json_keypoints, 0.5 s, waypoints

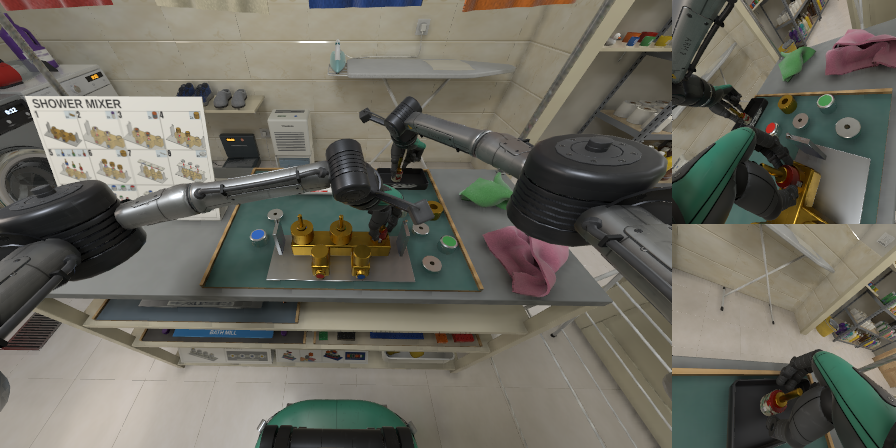R 749 -185 55, 1 0 -100, 83 -56 1, 40, tips 15 19 124, 24 74 125, 6 74 125, -10 40 63, -22 40 58. L 467 -93 86, -1 -1 -100, -76 65 0, 25, tips 14 -27 124, 24 -66 125, 5 -69 125, -10 -43 56, -22 -42 51. Base. Head 1 39. Camera 152 1 449, 68 1 -74, 1 -100 0
{"right": {"points": [747.4, -184.4, 174.9, 724.3, -167.7, 54.6, 773.7, -201.3, 55.3], "thumb": [15.2, 19.2, 124.1], "index": [24.2, 73.6, 125.0], "middle": [5.9, 74.3, 125.2], "ring": [-10.1, 40.3, 63.2], "little": [-22.1, 39.8, 57.7]}, "left": {"points": [468.8, -91.2, 206.0, 450.2, -78.2, 86.0, 484.6, -107.3, 86.0], "thumb": [14.4, -27.4, 123.7], "index": [23.8, -66.0, 125.4], "middle": [5.1, -68.9, 125.5], "ring": [-10.0, -43.4, 55.7], "little": [-21.7, -41.9, 50.7]}, "base": [0.0, 0.0, 0.000], "head": [0.010, 0.674]}

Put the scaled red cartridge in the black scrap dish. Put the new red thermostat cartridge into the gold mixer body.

{"right": {"points": [687.0, -214.8, 197.9, 650.2, -199.6, 77.8, 724.5, -229.7, 78.0], "thumb": [15.2, 9.2, 124.1], "index": [23.2, 84.6, 125.0], "middle": [5.9, 84.3, 125.2], "ring": [-10.1, 40.3, 65.8], "little": [-22.0, 39.8, 58.6]}, "left": {"points": [468.4, -90.5, 213.4, 442.2, -70.9, 93.4, 492.1, -113.0, 93.4], "thumb": [14.3, -17.6, 124.2], "index": [23.8, -76.5, 125.4], "middle": [5.6, -78.4, 125.5], "ring": [-9.9, -41.6, 61.1], "little": [-21.2, -40.2, 55.4]}, "base": [0.1, 0.2, 0.000]}
